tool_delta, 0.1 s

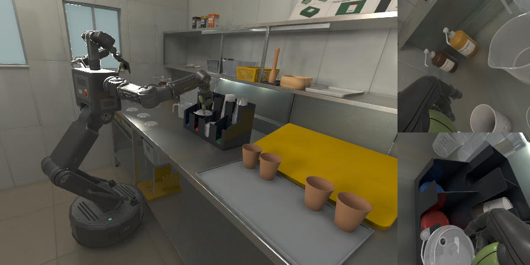R 54 319 1210, 16 99 -2, 8 1 100, 51, tips 15 2 124, 15 91 126, 6 44 66, -10 42 59, -21 41 53. L -664 215 1980, -11 99 13, -72 1 -70, 69, tips 15 12 123, 15 -101 125, 6 -43 74, -9 -41 66, -21 -39 59. Base. Camera 512, 2 36 93, 100 -6 0

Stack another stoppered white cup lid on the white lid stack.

R464514501501499511485t500507501i500492500m500500500r500500500l500500500 L500499500500500500501t500500500i500496498m500500500r500501499l501500499 B500500500
